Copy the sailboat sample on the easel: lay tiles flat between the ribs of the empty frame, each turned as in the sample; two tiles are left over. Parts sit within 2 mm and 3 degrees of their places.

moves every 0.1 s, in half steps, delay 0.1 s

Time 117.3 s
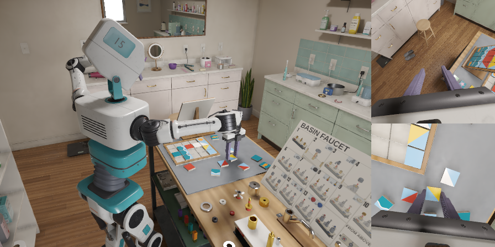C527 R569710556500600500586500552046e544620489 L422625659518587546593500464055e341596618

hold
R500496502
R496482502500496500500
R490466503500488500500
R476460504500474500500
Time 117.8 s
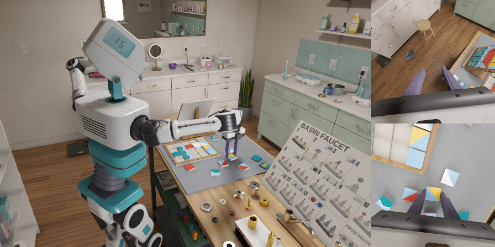C527 R568707556500600500583500555046e544618488 L422625659518587546593500464055e341596618

R459464506498458500500
R443474511498442500500e496478498
R430486515500428500500
R424494515500420502500
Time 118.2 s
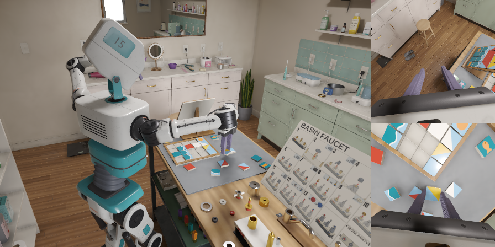C527 R556701559501600500552500585046e544615487 L422625659518587546593500464055e341595618

R420498516500418502500
R420504516500420502500
R426510515500424500500
R437516512500434502500
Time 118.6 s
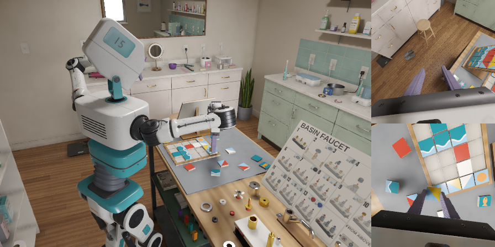C527 R539702562501600500493500600046e544615490 L422625659518587546593500464055e341595618

R447520511500446502500e498500520
R463518507500462500500
R478514504500476500500
R488510503
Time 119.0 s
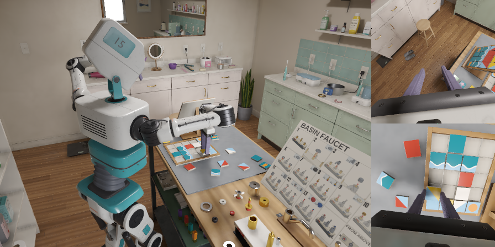C527 R530705563500600500462501593046e543615493 L422625659518587546593500464055e341595618

hold
hold
R502498500500500500500
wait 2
R500506498
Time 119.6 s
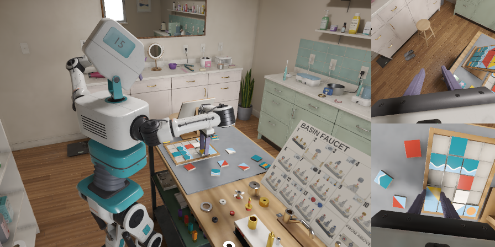C527 R530706564500600500461500592046e543615494 L422625659518587546593500464055e341595618

R502512498502500500500
R502514498
R500512500
hold
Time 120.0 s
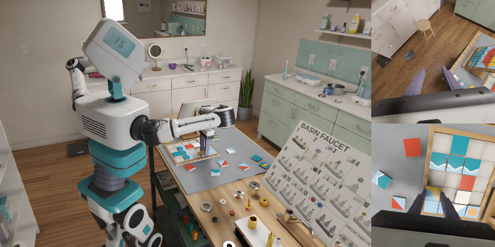C527 R530708563500600501461499592046e544617493 L422625659518587546593500464055e341595618

hold
hold
R500498500
R500496502
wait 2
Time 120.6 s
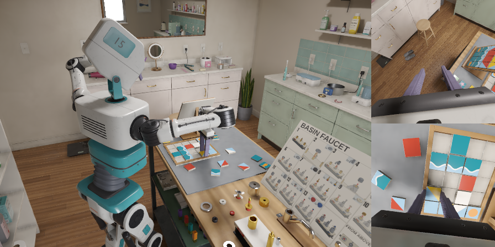C527 R530708564500600500461500592046e543617493 L422625659518587546593500464055e341595618

R500502500
R500504500
R500504500
hold
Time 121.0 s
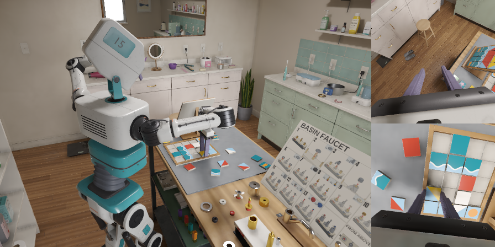C527 R530709564500600500461500592046e544617494 L422625659518587546593500464055e341595618

hold
R500502500500500500510
R500502500500500500509
hold
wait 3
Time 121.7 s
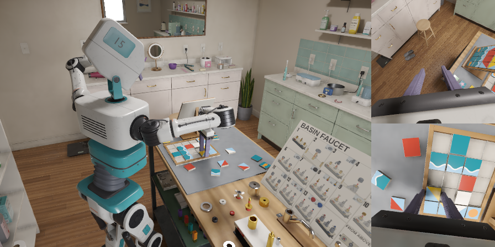C527 R530709564500600500461500592055e543617494 L422625659518587546593500464055e341595618

R500492496
R503476490500502500500
R508468477500510500509
R514468455500518500500
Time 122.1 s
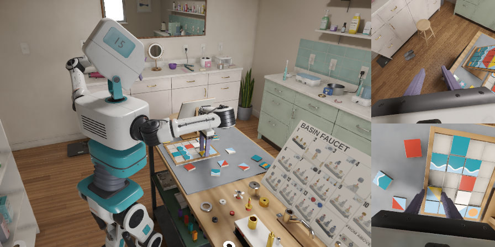C527 R531706562500600500463500593055e544615490 L422625659518587546593500464055e341595618

R521476432500524500500
R527484412500532500500
R530494400498536500500
R532502397498538502500
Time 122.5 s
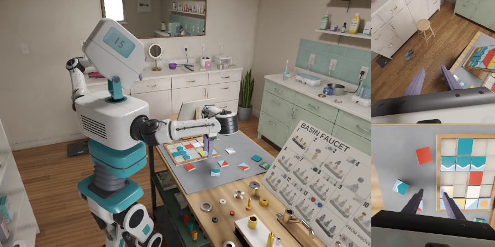C527 R536701546500600501483499599064e543618469 L422625659518587546593500464055e341595618

R529508402498536502500
R526514416498530500500
R520516438498522498500
R512514459498516500500
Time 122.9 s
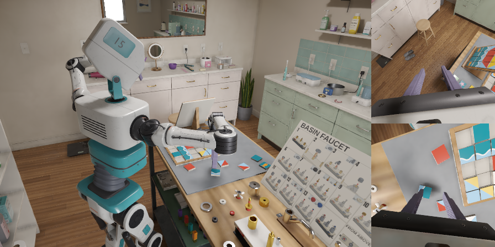C527 R542703526500600501508499600064e537626449 L422625659518587546593500464055e341595618

R506510476
R505504490498502500500
hold
hold
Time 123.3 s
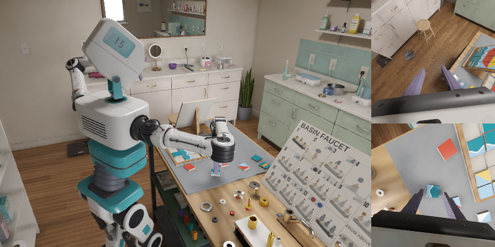C527 R543705521500600500514500599064e536628447 L422625659518587546593500464055e341595618

hold
R498516500
R498530500
R500528500
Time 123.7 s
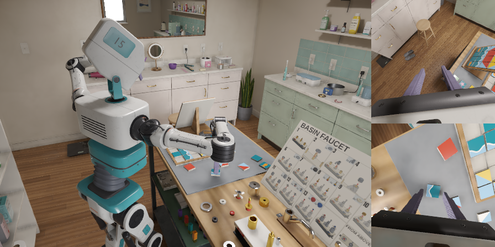C527 R543707521500600500514500599064e537628448 L422625659518587546593500464055e341595618

R500520502
R500512502
R500504500
hold
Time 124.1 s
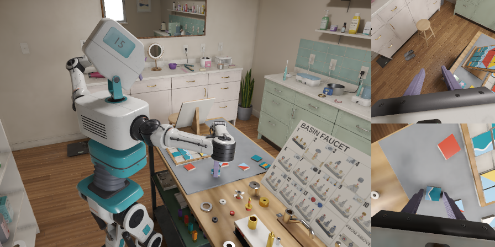C527 R543711522500600500514500599064e537628448 L422625659518587546593500464055e341595618

R500498500500500500475
R500498500
R500500500
hold
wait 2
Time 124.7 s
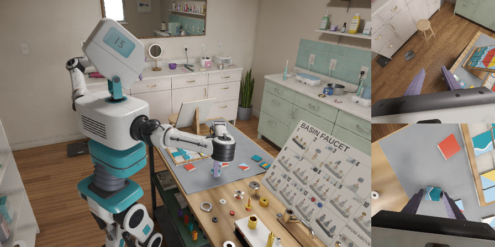C527 R543711522500600500514500599064e537628448 L422625659518587546593500464055e341595618

hold
hold
hold
hold
R494482503500496500490
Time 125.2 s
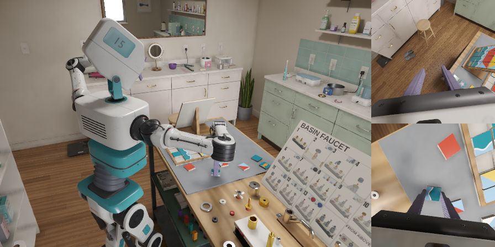C527 R543711522500600500514500599047e537628448 L422625659518587546593500464055e341595618

R487462509500490500500
R470458519500476500500
R449466527500462500500
R428476537500448500500
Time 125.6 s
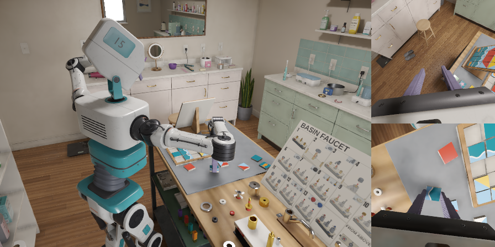C527 R538704524500600500500500600046e538626451 L422625659518587546593500464055e341595618

R409484546500436500500
R399492551500430500500e525464579
R395498550500426502500e521460594
R396500556500424502500e515462612
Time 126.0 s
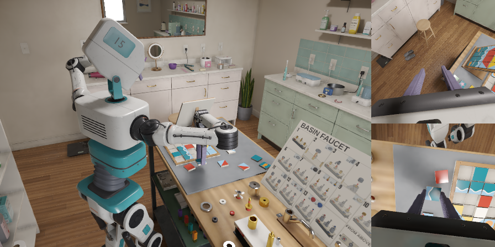C527 R518700535501600500452501588046e543618468 L422624659518587547593500464055e341595618

R400502561500422502500e506468625
R409500572500422502500e496474630
R420500583502422502500e484482629
R437500594502420504500e474492620
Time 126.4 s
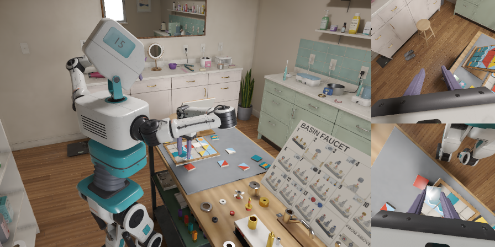C527 R497701549501600499411502545046e542612498 L422625659518587546593500464055e341595618

R456500606502422502500e470500608
R479504613502428502500e469510589
R499510612502436502500e469516575
R512516602502450500500
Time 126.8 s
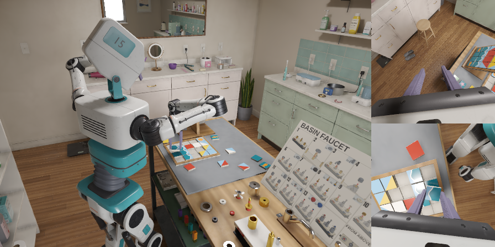C527 R488702575500600499401500483046e534614520 L422625659518587546593500464055e341595618

R520520584504462500500
R518518560504474500500
R514516538502484500500
R508510519
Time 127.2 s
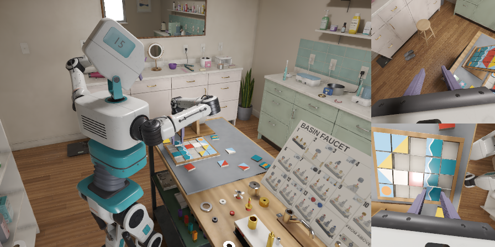C527 R491705587500600500407500463046e531618527 L422625659518587547593500464055e341595618

R505504507
hold
hold
hold
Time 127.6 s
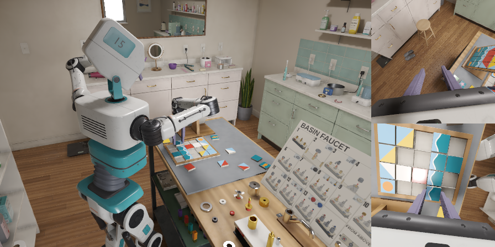C527 R492706589500600500408500461046e530619528 L422625659518587546593500464055e341595618

hold
R500504500
R500510500
R500512500
R500512500
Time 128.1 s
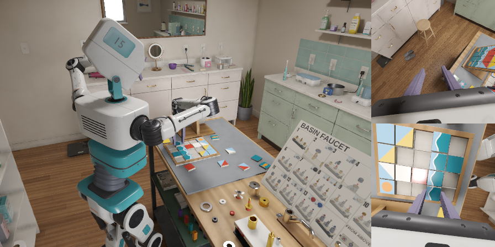C527 R492708589500600500408500461046e530620528 L422625659518587546593500464055e341595618

hold
R500502500
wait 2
R500500500500500500510
R500500500500500498509
hold
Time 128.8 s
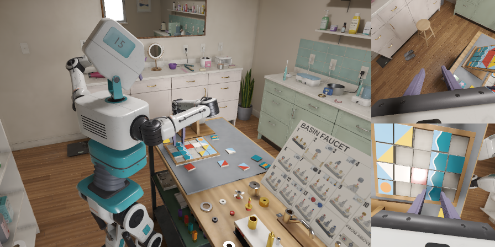C527 R492709589500600500408500461046e530620528 L422625659518587546593500464055e341595618

R500500500500500500500
hold
hold
R498492502
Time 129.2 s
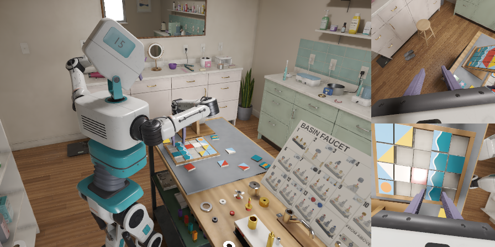C527 R492709589500600500408500461055e530620528 L422625659518587546593500464055e341595618

R494478503
R483468510500502500509
R470468519500504500500
R455474528500508500500
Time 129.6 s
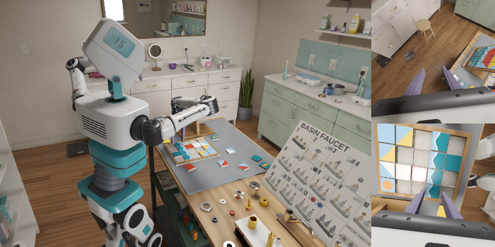C527 R489704591500600500407500462055e528617530 L422625659518587547593500464055e341595618

R440482536500510500500
R438494538500508500500
R445510533500508500500
R457518526500506500500
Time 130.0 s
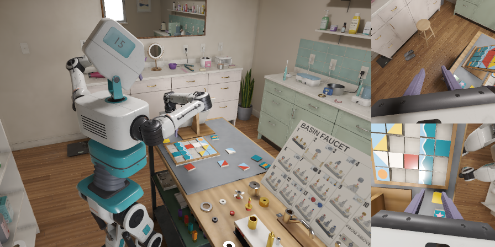C527 R477701598500600500405500468055e519618541 L422625659518587546593500464055e341595618

R474518518502504500500
R487512509
R494506503
hold
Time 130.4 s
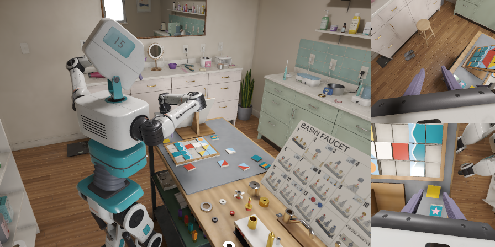C527 R471704601500600500404500471064e516619544 L422625659518587546593500464055e341595618

hold
hold
R502514500
R502528500498502500500
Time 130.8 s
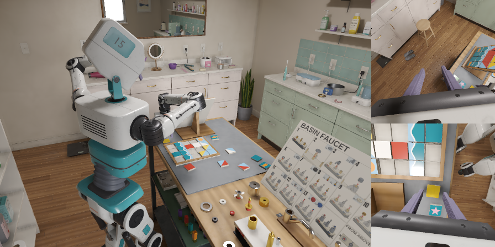C527 R471706602500600501404500471064e516620544 L422625659518587546593500464055e341595618

R500528500
R500520500
R500512500
R500504500
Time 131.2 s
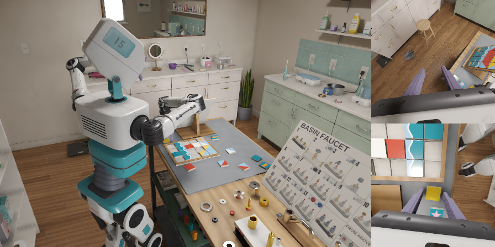C527 R472711602500600499404500472064e515623544 L422625659518587546593500464055e341595618

hold
R500500500500500500475
hold
hold
hold
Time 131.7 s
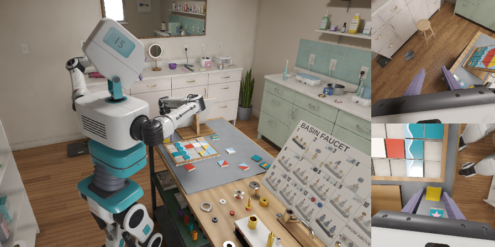C527 R472711602500600499404500472052e515623544 L422625659518587546593500464055e341595618

hold
hold
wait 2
R503480494500498502490
R509462485
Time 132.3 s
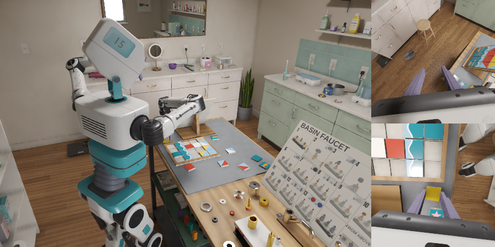C527 R472709601500600499404500471047e516622544 L422625659518587546593500464055e341595618

R523460468e529466469
R539466447500498500500
R563476432500496500500
R582486423498494500500
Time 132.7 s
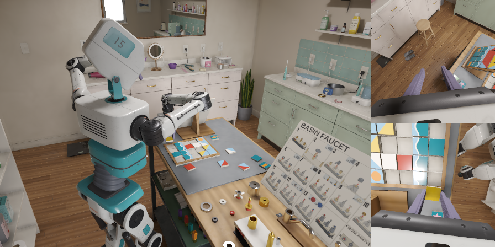C527 R481701591500600501405500469046e526615533 L422625659518587546593500464055e341596618

R599492427498494500500
R611498436498494500500
R617506453498494500500
R615510471498494498500e528508434
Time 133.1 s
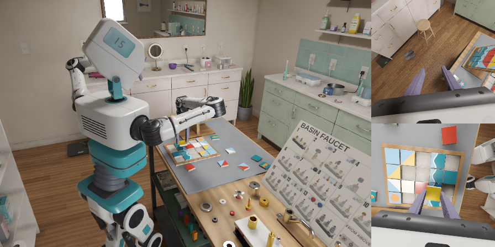C527 R504701577499600500406499465046e539616512 L422625659518587546593500464055e341596618

R602516486498494498500e516508459
R585520496
R560520500500498498500
R538516502
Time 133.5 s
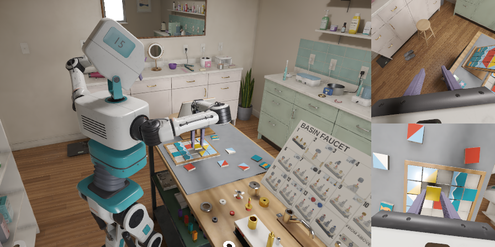C527 R523705575500600500408500462046e542619505 L422625659518587546593500464055e341595618

R518508502
hold
hold
R500504502
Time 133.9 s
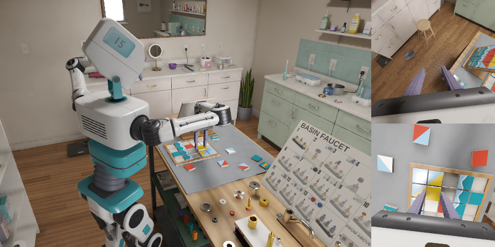C527 R525706575500600500408500462046e542620505 L422625659518587546593500464055e341595618

R500510502
R500512500
R500508500
R500504500
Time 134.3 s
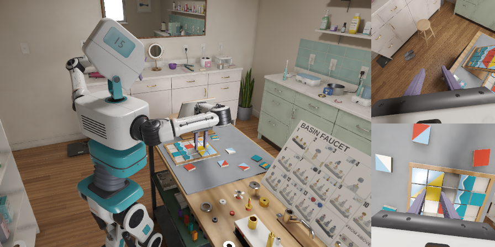C527 R525708575500600500408500462046e542621505 L422625659518587546593500464055e341595618

hold
R500502500500498500500
hold
hold
R500502500500500500510
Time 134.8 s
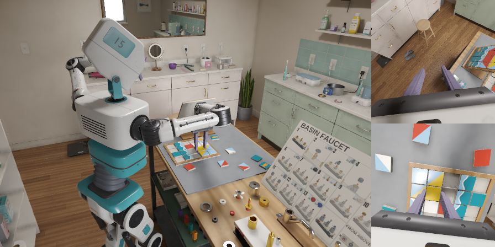C527 R525708575501600500408501461046e542621505 L422625659518587546593500464055e341595618

R500502500500500500509
hold
hold
hold
R504492500500500502500
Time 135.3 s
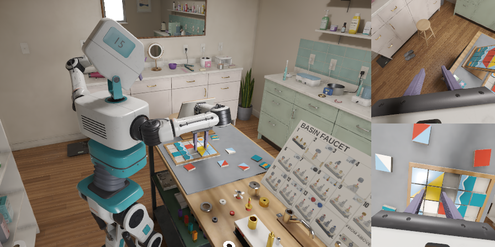C527 R525708575501600500408501461055e542621505 L422625659518587546593500464055e341595618

R510478501502500502509
R528470501508502503500
R550472501514502505500
R574476503519502508500
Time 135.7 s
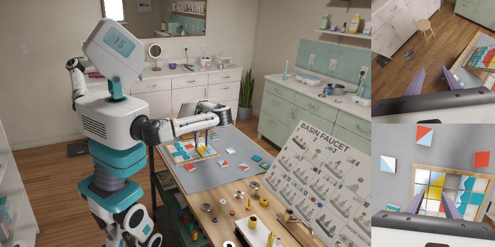C527 R532703576498600506407500462064e543620499 L422625659518587546593500464055e341595618

R594484505525502510500
R606494504527502513500
R610502503529502511500
R602506502527504509500
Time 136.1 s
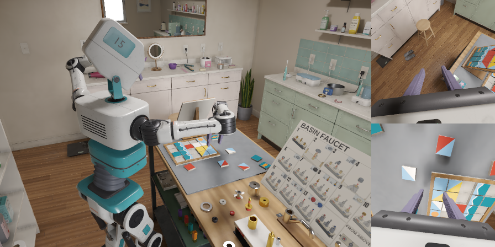C527 R551701577490597523407499463064e545625487 L422625659518587546593500464055e341595618

R588510500523504508500
R564512500518502506500
R542514500512500503500
R522508500506500501500
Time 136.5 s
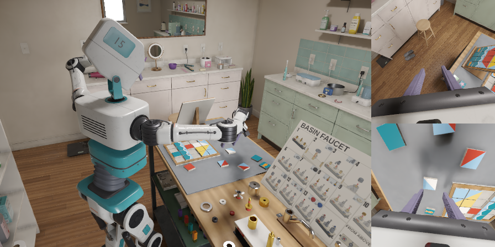C527 R569703577485591538406499465064e545631485 L422625659518587546593500464055e341595618

R508502501
hold
hold
R500514500e500498500
